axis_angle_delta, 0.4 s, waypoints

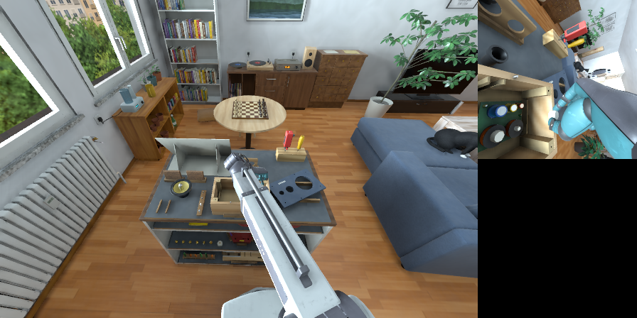R 603 73 162, -32 -32 -89, 71 -71 1, 0, tips 14 33 122, 16 61 122, 7 33 71, -8 29 65, -17 31 57. Base. Camera 36 174 879, 73 2 -69, 2 -100 0

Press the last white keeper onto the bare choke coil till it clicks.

position: -3.1 1.2 -5.7; rotation: 0.26 0.72 -0.64 0.8; thumb: 0.2 1.3 -0.4; index: 0.2 -1.2 -0.4; middle: 0.0 0.0 0.1; ring: 0.0 0.0 -0.1; little: 0.1 0.0 0.1
base: 0.0 0.0 0.0
